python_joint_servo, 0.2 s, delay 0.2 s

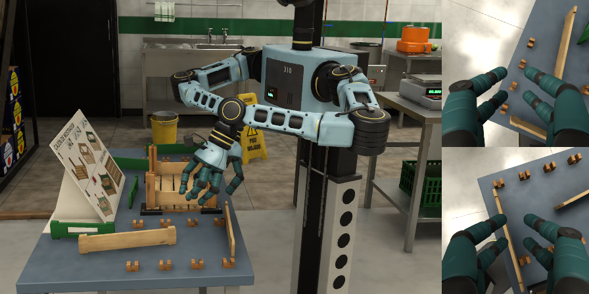R joints 77 6 -94 102 -128 69 -38, 405 152 154, 33 37 -87, 76 -65 1, 20, tips 19 -18 131, 19 18 131, -19 19 131, -19 -18 131. L joints 67 62 -70 114 -123 74 -38, 543 252 201, 50 -1 -87, -1 -100 0, 21, tips 19 19 131, 19 -18 131, -19 -18 131, -19 18 131. Torso joints 762. Base. Camera 1007 1228 665, -46 -83 -30, -88 48 2
right.servo_j([1.336, 0.104, -1.635, 1.778, -2.226, 1.196, -0.662])
right.gripper.move(0.020)
right.move_thumb(0.019, -0.018, 0.131)
right.move_index(0.019, 0.018, 0.131)
right.move_middle(-0.019, 0.019, 0.131)
right.move_ring(-0.019, -0.018, 0.131)
left.servo_j([1.169, 1.087, -1.225, 1.992, -2.146, 1.294, -0.671])
left.gripper.move(0.021)
left.move_thumb(0.019, 0.019, 0.131)
left.move_index(0.019, -0.018, 0.131)
left.move_middle(-0.019, -0.018, 0.131)
left.move_ring(-0.019, 0.018, 0.131)
torso.move(0.762)
base.move(0.000, 0.000, 0.000)

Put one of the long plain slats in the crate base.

right.servo_j([1.264, 0.029, -1.711, 1.591, -2.168, 0.973, -0.986])
right.move_thumb(0.019, -0.018, 0.132)
right.move_index(0.019, 0.019, 0.131)
left.move_index(0.019, -0.018, 0.130)
left.move_ring(-0.019, 0.018, 0.130)
